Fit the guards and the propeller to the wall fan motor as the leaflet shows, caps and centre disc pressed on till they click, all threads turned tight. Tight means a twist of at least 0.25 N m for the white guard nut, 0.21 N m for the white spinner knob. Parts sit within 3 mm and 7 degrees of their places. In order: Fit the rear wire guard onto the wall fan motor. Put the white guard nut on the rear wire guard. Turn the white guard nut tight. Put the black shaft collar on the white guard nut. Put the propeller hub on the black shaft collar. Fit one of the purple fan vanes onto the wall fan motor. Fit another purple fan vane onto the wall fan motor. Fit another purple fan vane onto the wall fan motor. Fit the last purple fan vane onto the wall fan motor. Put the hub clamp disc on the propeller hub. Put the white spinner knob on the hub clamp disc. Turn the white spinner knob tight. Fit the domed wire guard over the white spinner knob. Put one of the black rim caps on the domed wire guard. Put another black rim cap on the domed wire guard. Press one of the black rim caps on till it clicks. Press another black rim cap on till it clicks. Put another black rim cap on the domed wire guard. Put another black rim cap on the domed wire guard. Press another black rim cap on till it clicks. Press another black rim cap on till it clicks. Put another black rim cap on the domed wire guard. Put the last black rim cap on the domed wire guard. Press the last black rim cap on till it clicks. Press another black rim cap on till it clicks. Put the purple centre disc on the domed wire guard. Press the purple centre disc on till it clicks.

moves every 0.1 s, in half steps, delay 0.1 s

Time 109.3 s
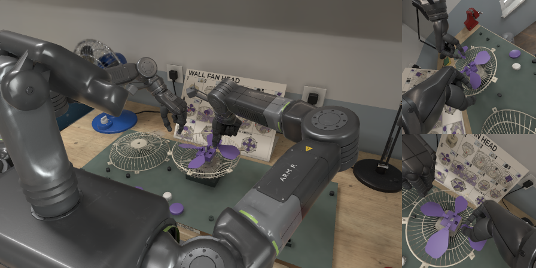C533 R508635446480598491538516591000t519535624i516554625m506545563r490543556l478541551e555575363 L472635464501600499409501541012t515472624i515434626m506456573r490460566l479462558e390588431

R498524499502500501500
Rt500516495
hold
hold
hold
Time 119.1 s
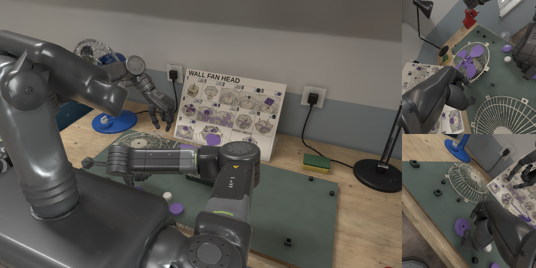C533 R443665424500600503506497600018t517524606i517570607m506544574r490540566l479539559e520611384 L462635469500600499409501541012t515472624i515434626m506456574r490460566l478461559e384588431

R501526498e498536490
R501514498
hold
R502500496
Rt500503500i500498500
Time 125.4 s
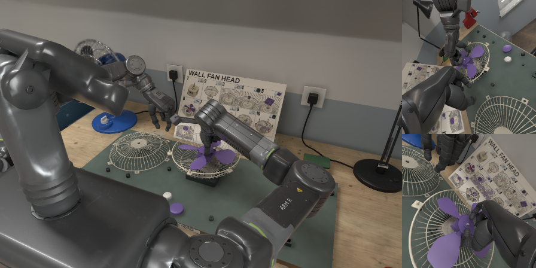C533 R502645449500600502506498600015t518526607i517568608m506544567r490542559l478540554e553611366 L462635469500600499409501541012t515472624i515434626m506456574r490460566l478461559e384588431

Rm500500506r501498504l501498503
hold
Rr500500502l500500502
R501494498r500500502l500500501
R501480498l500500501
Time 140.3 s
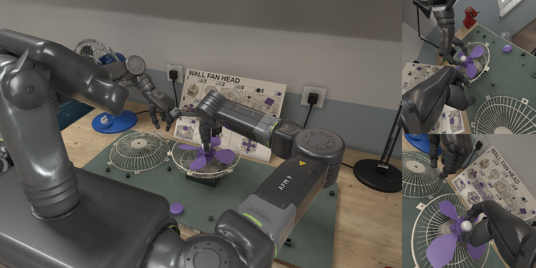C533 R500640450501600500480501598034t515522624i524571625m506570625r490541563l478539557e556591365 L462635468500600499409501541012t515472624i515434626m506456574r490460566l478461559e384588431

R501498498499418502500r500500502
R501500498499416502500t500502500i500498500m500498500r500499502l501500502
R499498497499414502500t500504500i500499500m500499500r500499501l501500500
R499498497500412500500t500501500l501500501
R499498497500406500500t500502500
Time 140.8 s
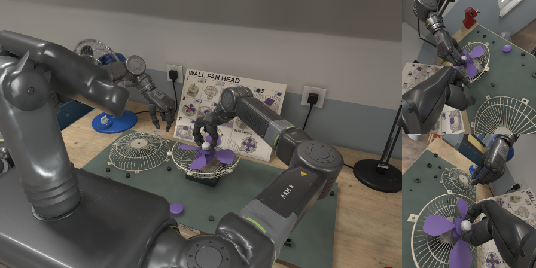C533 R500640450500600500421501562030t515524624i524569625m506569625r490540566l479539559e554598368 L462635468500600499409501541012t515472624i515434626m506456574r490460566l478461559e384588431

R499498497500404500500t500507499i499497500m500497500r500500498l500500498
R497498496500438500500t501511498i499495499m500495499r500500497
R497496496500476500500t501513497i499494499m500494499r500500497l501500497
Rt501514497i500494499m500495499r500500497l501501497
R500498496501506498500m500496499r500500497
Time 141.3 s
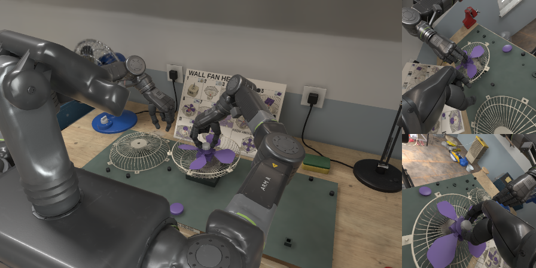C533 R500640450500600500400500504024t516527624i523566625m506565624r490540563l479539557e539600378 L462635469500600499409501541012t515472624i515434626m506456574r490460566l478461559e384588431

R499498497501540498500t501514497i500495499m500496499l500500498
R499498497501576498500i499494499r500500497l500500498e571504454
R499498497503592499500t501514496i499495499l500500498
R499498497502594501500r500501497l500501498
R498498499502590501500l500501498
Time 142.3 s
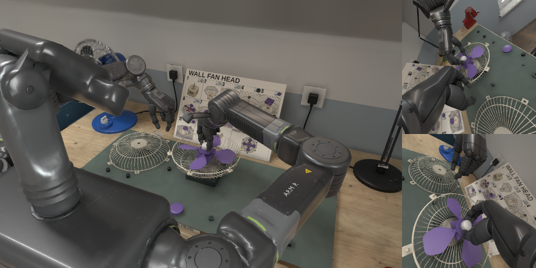C533 R501640449500600500482500598023t514527624i524565625m506565624r490541557l478542551e556592366 L462635468500600499409501541012t515472624i515434626m506456574r490460566l478461559e384588431

R499496502500598500500t504514496r499501499
R500496500501604498500e437480547
R502498501501606498500
R502496501499604497500
R502496501499604497500
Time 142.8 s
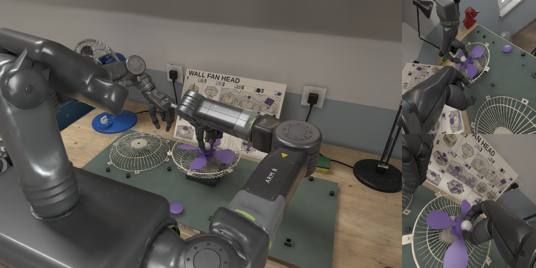C533 R500640450499600501561500580023t514527624i524565625m506565624r490542556l478542551e544589375 L462635468500600499409501541012t515472624i515434626m506456574r490460566l478461559e384588431

R503498499499606497500e404494542
R504498497498604499500t504512497r500501500e399480538
R502494496501574498500t501505499i500499500m500498500
Rt499499500i500501500m500499500r500499500
R504496495498474499500t499498500i500502500m500500499r500499500
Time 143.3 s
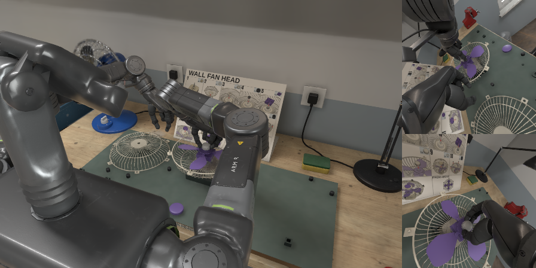C533 R500640450500600501600500504022t515528624i524564625m506566625r490543556l478542551e521588385 L462635469500600499409501541012t515472624i515434626m506456574r490460566l478461559e384588431

R504496497497428501500t500497500i500502500m500501499e562482477
R502496496497404501500t500498500i500503500m500502500
R503498495500398500500t499498500i500503500m500503500
R503500495500396500500t499498500e587494453
R502498496500396500500
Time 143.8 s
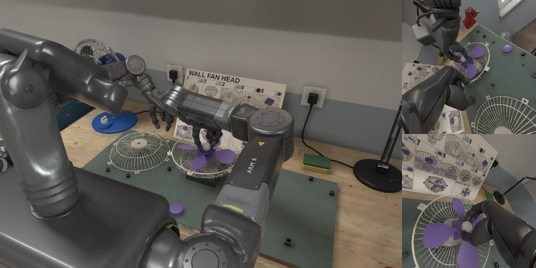C533 R501640450500600500573500568030t515524624i524568625m506568625r490542556l478542551e541585376 L462635468500600499409501541012t515472624i515434626m506456574r490460566l478461559e384588431

R499498497498396499500t500499500i500501500r500499502l500499502
R499498497497398501500i500501500m500501501r500500504l501498503e559514455
R501498498499404502500i500502500r500499503l501498506
R503496499501412503500r500499506l500500503e534512472 Le503500504
R503498499501418503500m500501500l500500503
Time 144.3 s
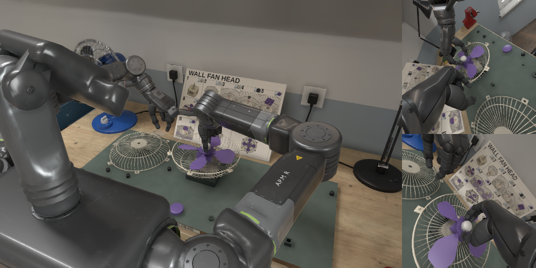C533 R500640450501600500488501599033t514522624i524570625m506570625r490541560l478540555e555587365 L462635469500600499409501541012t515472624i515434626m506456574r490460566l478461559e384588431

R503498499500420500500t501500500r500500504
R501500498500420500500i500501500m501500500r500500503l501498503
R501496498499416502500t501502500e482554518
R501498498499412502500t500506499i500498500m500497499r500500501l501499501e462560533
R500500496500406500500t500502500m500498500r500500501l500500501
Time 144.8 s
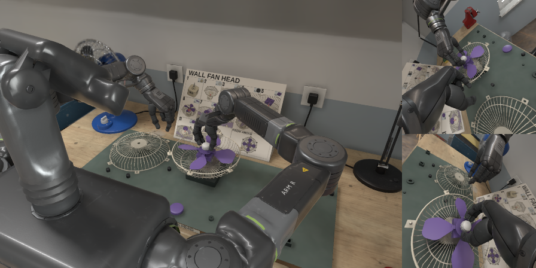C533 R500640450501600500428501569033t515523624i524571625m507570625r490540565l479539559e555596366 L462635469500600499409501541012t515472624i515434626m506456574r490460566l478461559e384588431

R499498497500400500500t500504499i500499500m500498499r500501500
R497500496500418500500t501508498i500497499m500496499r500500497l500501498
R497496496500456500500t501512497i499495499m500494498l501500497
Rt501512497r500500497l501501497
Rr500500497l501501498
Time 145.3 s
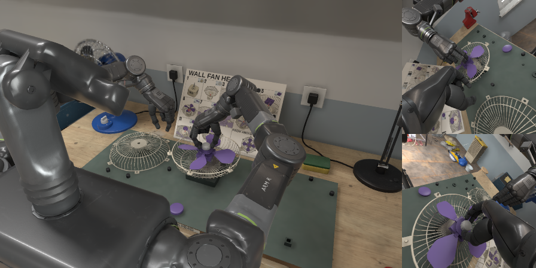C533 R500640450499600500400499504025t516527623i523567624m506566624r490540564l479539558e539600378 L462635469500600499409501541012t515472624i515434626m506456574r490460566l478461559e384588431

Rt500512497m500496499r500500497l501501498
Ri500497499r500500497l500500498
Rm500495499r500500497l500500498
R499498497501520498500i500496500l500500498 Lt500504500i500496500
R499498497501558498500t500512497r500501497l500501498 Lt500510500i500490500
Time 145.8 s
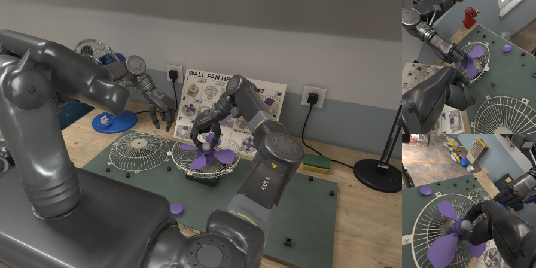C533 R500640450500600500400500505023t516528624i523566624m507565624r490540559l479540554e540601377 L462635469500600499409501541012t515472624i515434626m506456574r490460566l478461559e384588431

R499498497503584499500l500501498e575500450 Lt500515500i500485500
R499496497502592501500 Lt500518500i499483500
R499496497502592501500t503512497i499497499r500501499l500501499 Lt500515500i499485500
R497496496502588501500t504513497i499495498m499495498 Lt500510500
R496496498502584501500r500502499
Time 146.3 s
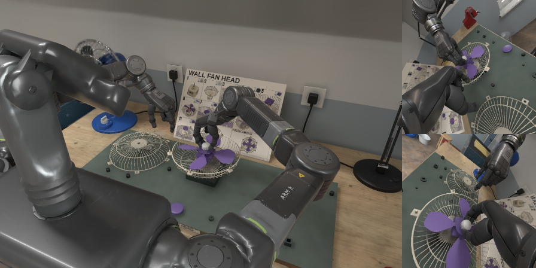C533 R501640450501600500426501567022t514528623i524566625m507564624r490541557l478541552e554599367 L462635468500600499409501541041t515491625i515415626m506456574r490460566l478461559e384588431

R496496498502584501500
R498496499503586499500
R498496499501588498500
R497494501501594498500
R497494501503600499500
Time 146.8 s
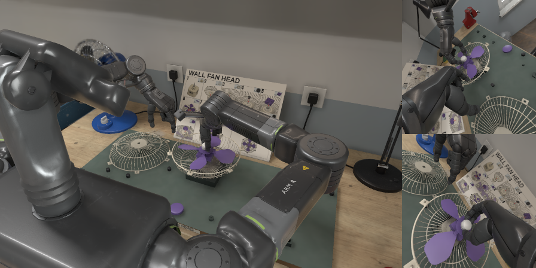C533 R501641449500600499497501600022t514529624i523566625m506564624r490543556l478542551e555592366 L462635468500600499409501541048t515496625i514411626m506456574r490460566l478461559e384588431

R499496502503604499500t505513497m500496499
R499494502501606498500e418490554
R499494502501604498500
R501494503502604496500
R502496501501604498500e402490542
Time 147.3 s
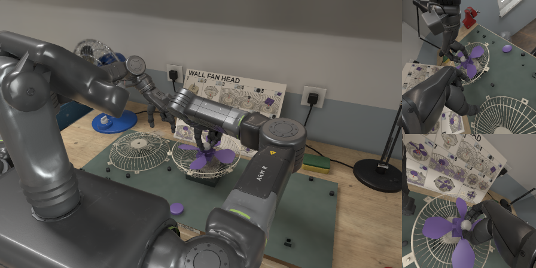C533 R500641449499600500580501560022t514528624i523566624m506564624r490543556l478542551e537590378 L462635468500600499409501541048t515496625i514411626m506456574r490460566l478461559e384589431

R501496498501594498500t504509498i500496499m500497499e407478533
R503494499501556498500t501502500i500499500m500499500
R503494499501508498500t500499500i500501500m500501500
R504496500501456498500t500498500m500501500
R504496500500416500500t500498500i500502500m500501500
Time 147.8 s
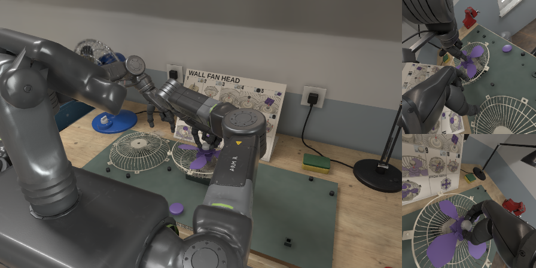C533 R500640450500600500600500505024t514528624i523567625m506565625r490543556l478542551e522588384 L462635469500600499409501541048t515496625i514411626m506456574r490460566l478461559e384588431

R504496497498400499500t500498500i500503500m500501499e584482463
R502496496500398500500i500501500
R502498496500396500500i500499500e583494453
R502498496500396500500m500501500
R502498496500396500500t500499500i500499500m500502501r500499502l500499501
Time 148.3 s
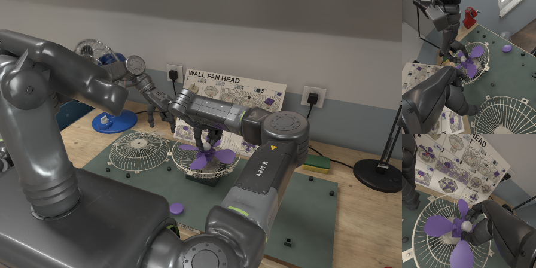C533 R500640450500600500560500580029t514524624i523569625m505567624r490543556l478542551e543585375 L462635469500600499409501541048t515496625i514411626m506456574r490460566l478461559e384588431

R501498498500400500500i500501500m500502501r500500503l501498502e556516458 Le503500504
R503498499500406500500i500502500m501502500r500499503l500499502e540508468
R503498499499414502500t501499500m501502500r500497504l501499505
R503498499501420503500r500498506l500499505
R501498498501422503500l500500503
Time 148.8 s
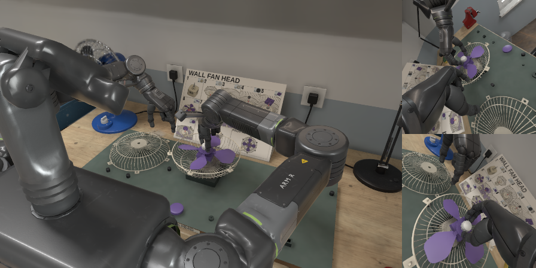C533 R500640450501600499474501596031t514524624i523570625m506570625r490541559l478540554e556588365 L462635469500600499409501541048t515496625i514411626m506456574r490460566l478461559e384588431

R501498498500420500500t500502500m500499500r499500505l500499503
R501498498500416500500t500503500r500500502
R501500498500414500500t500500501i500502500m500500501r500500502e458544537
R501500498500406500500t500501500i500501500m500499500
R500500496500400500500t500507499i500498500m500497499r500501499l501500499
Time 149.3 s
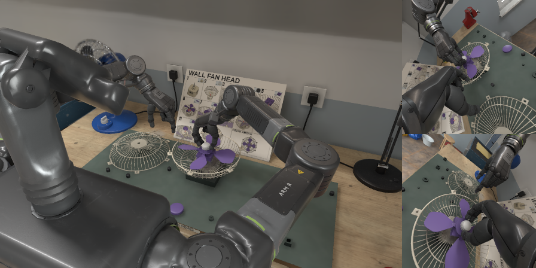C533 R500640450501600500414500551031t515525624i523570625m506570625r490540566l478539559e552599369 L462635469500600499409501541048t515496625i514411626m506456574r490460566l478461559e384588431

R497494496500428500500t501512497i500494499m500494498r500500497l501500497
Rt501514496i499493499m500494498
Rr500500497l501500497
Rt501513497i500496500m500496499r500500497l501501497
R499498497501530498500t501512497r500500497
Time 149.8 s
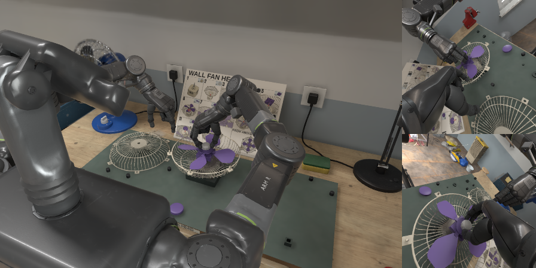C533 R501640450500600500400500504023t515528624i523566624m506566624r490540563l479539556e539600378 L462635469500600499409501541048t515496625i514411626m506456574r490460566l478461559e384588431

R499498497501572498500r500500497l500500498e570500456
R500496496501592498500t501513497r500500497l500500498
R497496496502594501500
R496496498502590501500t503514497i499495499m499495499r499501498
R496496498503586499500l500501499
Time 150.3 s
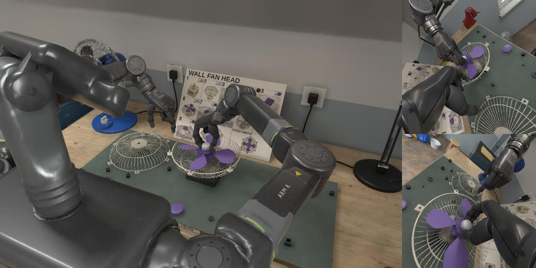C533 R501640450501600499420501560022t514528624i524566625m507565624r491540559l479540553e553599368 L462635468500600499409501541048t515496625i514411626m506456574r490460566l478461559e384589431

R498496499503584499500r500501498
R498498499502584501500
R497498501503586499500
R497496501503592499500t504514496r499502499l500501499
R499496502503598499500
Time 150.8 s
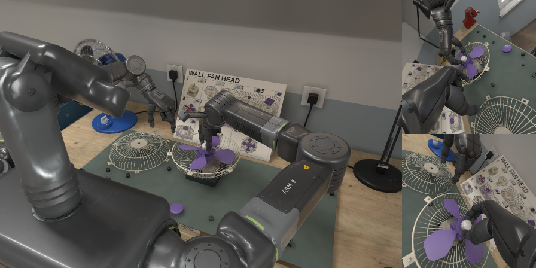C533 R501640449500600499486501599022t514529624i524566625m506564624r491541557l479540552e556590365 L462635468500600499409501541048t515496625i514411626m506456574r490460566l478461559e384589431

R499496502501604498500
R499496502501604498500
R501496503502604496500
R501496503502604496500e409498550
R502496501501606498500
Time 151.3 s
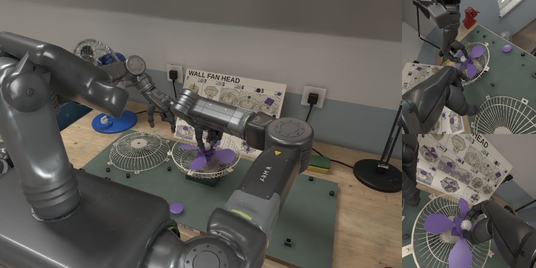C533 R500641449499600500572501570022t514528624i524566625m506564624r490543556l478541551e540589377 L462635468500600499409501541048t515496625i514411626m506456574r490460566l478461559e384589431

R502496501501606498500e401504539
R503496499502580496500t502507498i499497499m500498499
R503496499502538496500t500499500i500499500m500499500
R504496500501486498500i500501500m500501500
R504496500500436500500t501498500i500502500m500501500
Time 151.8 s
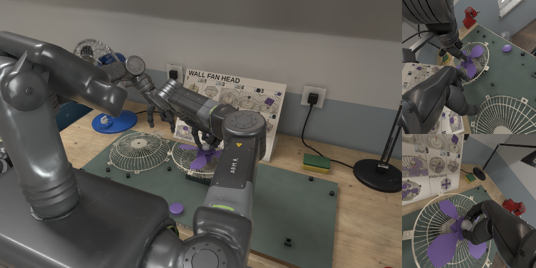C533 R500641450500600500600500502023t513528624i523566625m505565625r490543556l478541551e521590385 L462635469500600499409501541048t515496625i514411626m506456574r490460566l478461559e384589431

R503496499500406500500t501498500i500503500m500502500e578482471
R502496496500400500500t500498500i500503500m500502500
R502496496500398500500t500498500m500503500e583490456
R502498496500398500500t500498500
R502498496500396500500m500501500e576506452
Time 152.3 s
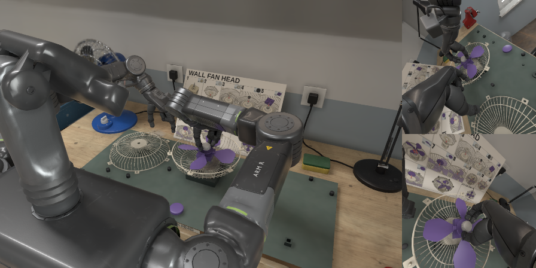C533 R500640450500600500569500573030t514524624i523570625m505568625r490543556l478541551e540587376 L462635468500600499409501541048t515496625i514411626m506456574r490460566l478461559e384588431

R501498498500396500500r500498502l500499502
R501496498502402501500i500501500m501501500r500498506l500498505
R503498499502412501500t501500500r500500505l500499504e534506472
R503498499499416502500r500500503l501498503
R501496498499418502500r500500502l501499504
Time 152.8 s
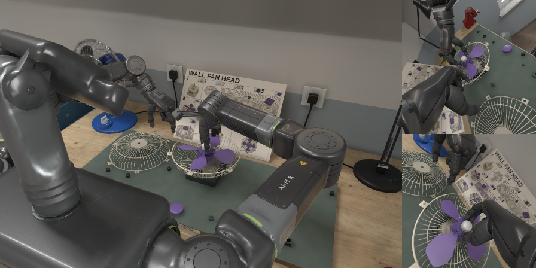C533 R500641450501600500483500599033t514523624i523570625m506570625r490541561l478540555e555589366 L462635469500600499409501541048t515496625i514411626m506456574r490460566l478461559e384588431

R501498498501420503500r500500502l501499504
R503498499502420501500t500501500r500499504
R501498498500416500500t500506499i500498500m500498500e466550530
R499498497500410500500t500501500i501500500m499500500
R499500497500404500500t500506499i500497499m500497499
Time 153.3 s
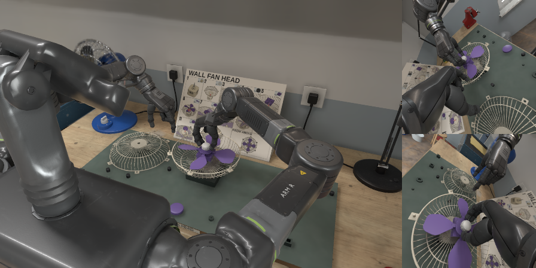C533 R500640450500600500419500559031t515524624i523570625m506570625r490540565l479539559e553599368 L462635468500600499409501541048t515496625i514411626m506456574r490460566l478461559e384588431

R499498497500408500500t501508498i500496499m500496499r500500497l501500497
R497498496500444500500t501512497i499494499m500494498
R497496496t500512497r500500497
Rt500512497i499496499m500496499r500500497l501501497
Rt500512497
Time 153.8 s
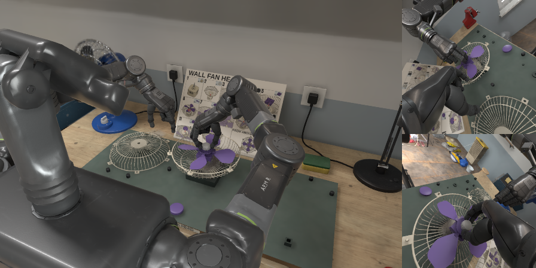C533 R501641450499600500400499503023t516528624i523566624m506565624r490540562l479539556e539600378 L462635469500600499409501541048t515496625i514411626m506456574r490460566l478461559e384588431

Rt500512497r500500497
Rm500496499r500501497l500500498
Rt500513497l500500498
Rr500501498
Rr500501498l500501499 L488498503
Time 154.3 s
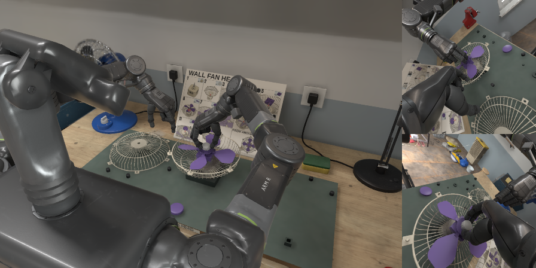C533 R501640450499600500400499503023t516528624i523565624m506565624r490541558l479540553e539600378 L462635468500600499409501541048t515496625i514411626m506456574r490460566l478461559e384588431

Rl500501499 L471498510
Rr500501499 L459498516
L457498515
Rr499501499l500501499 L469498509
hold
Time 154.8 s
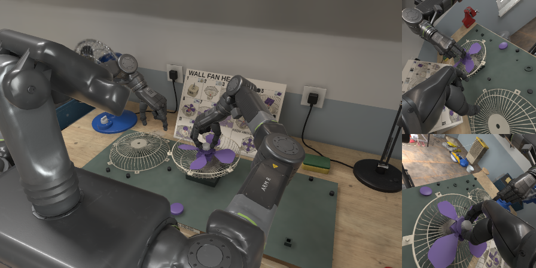C533 R501640450499600500400499503023t516528624i523565624m506565624r490542557l479541552e539600378 L454635472501600499409501541048t515496625i514411626m506456574r490460566l478461559e380589430

hold
hold
hold
R498498499501540498500
R498498499501582498500e577502451
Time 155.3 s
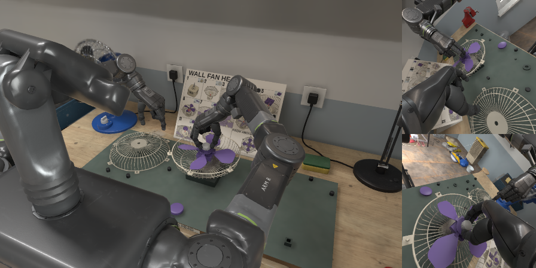C533 R500640450500600500400500507023t516528624i523565624m506565624r490542556l478542551e539600378 L453635472500600499409501541048t515496625i514411626m506456574r490460566l478461559e380589430

R499498497503594499500
R499496497503592499500
R498498499502588501500t501511497i500497500r500501500
R500498500502584501500t501512497i500496500
R500498500502584501500t502512497
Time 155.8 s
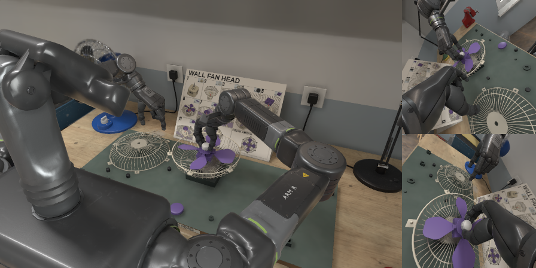C533 R501641450501600500439500579023t515528624i523565624m506565624r490543556l478542551e555598366 L453635472500600499409501541048t515496625i514411626m506456574r490460566l478461559e380589430

R500498500502586501500
R500496500500586500500t502513497
R500498500500590500500
R500498500501600498500
R502496501501604498500e437482547
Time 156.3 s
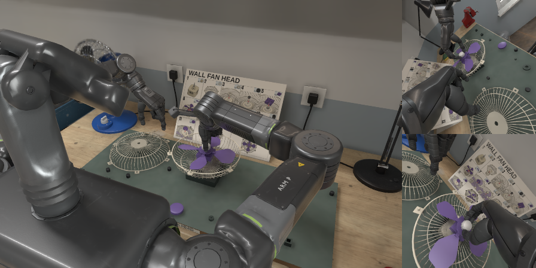C533 R500641450499600500516500599022t515528624i524565625m506566624r490543556l478542551e554591367 L453635472500600499409501541048t515496625i514411626m506456574r490460566l478461559e380589430

R502496501501606498500t504513497
R502496501501606498500
R503496499499606497500
R504496497498604499500e406496543
R504498497498602499500t504512497i499497499e403484535 Le500496500
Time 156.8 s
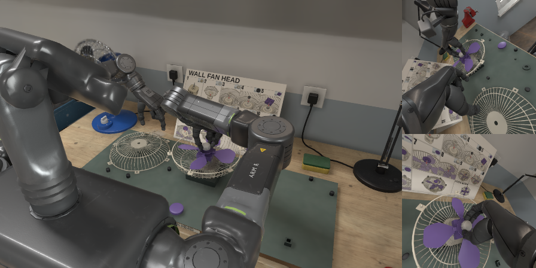C533 R500641450499600500591500542022t515528624i524565625m506566624r490543556l478542551e534590380 L453635472500600499409501541048t515496625i514411626m506456574r490460566l478461559e380589430

R504496497499574497500t502505499i500499500m500498500
Rt500499500i500501500m500501500
R504496495500476500500i500501500e519488493 Le501502503
R506496496500428500500t500498500i500502500m500501500
R504496495498404499500t500498500i500503500m500502500
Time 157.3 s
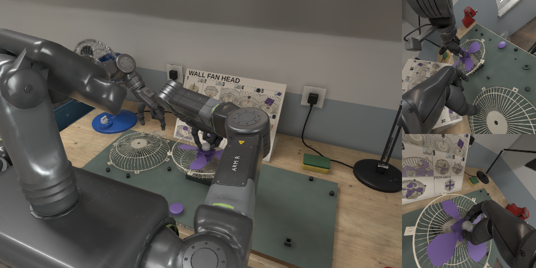C533 R500641450500600501598500519025t515526624i524566625m506567625r490543556l478542551e523588384 L453635473500600499409501541048t515496625i514411626m506456574r490460566l478461559e380588430

R503498495498398499500t499498500i500503500m500503500e580486463
R502498496498398499500t498499500m500502500
R500498496498398499500
R499498497497396501500e573508451
R501498498499396502500t500499500
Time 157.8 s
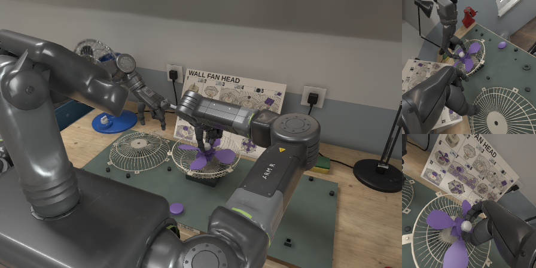C533 R500641450501600499532500595031t514523625i524569625m506570625r490543556l478542551e549585371 L453635472500600499409501541048t515496625i514411626m506456574r490460566l478461559e380589430

R504498497499404502500i500501500r500500503l500499501e550516462 Le500502500
R504498497500410500500m500501500r500499504l501498505e533512474
R501496498502416501500r500498507l500498504
R501498498501420503500i500501500
R503500499499422502500t501502500r500498506l500499505
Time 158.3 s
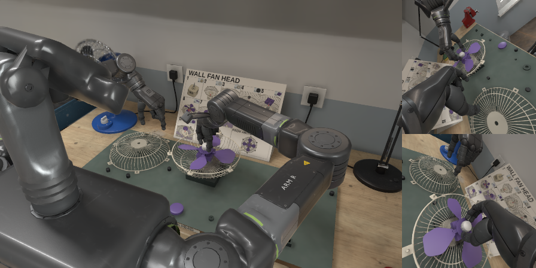C533 R500640450501600500458500591033t514523625i524570625m506570625r490541562l478539555e556588365 L453635472500600499409501541048t515496625i514411626m506456574r490460566l478461559e380588430

R502498501500418500500t501504499i500499500e478558523
R499498497500412500500t501508499i500497500m500497500r500500501l501500502
R500500496499406502500t500502500i500500501m500500501r500500501l501501501
R499496497500400500500t500506499i500499500m500498500r500501499l501501500
R497498496500418500500t500509498i500497499m500497499r500500497l501500498
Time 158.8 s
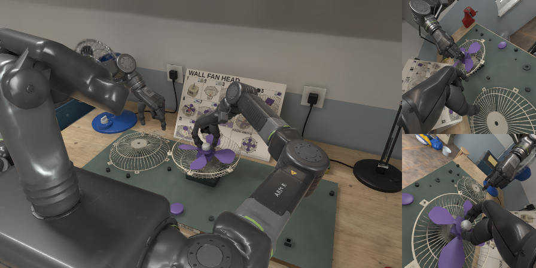C533 R501640450500600500405500531028t516526624i524569626m506569625r490540566l479539559e549600371 L453635472500600499409501541048t515496625i514411626m506456574r490460566l478461559e380589430

R497498496500458500500t501514497i499493498m500493498r500500497l501500497
Rr500500497
Rt500514496r500500497l500500498
R499496497499520497500i500496499l500500498
R498496499499560497500r500500497l500500498
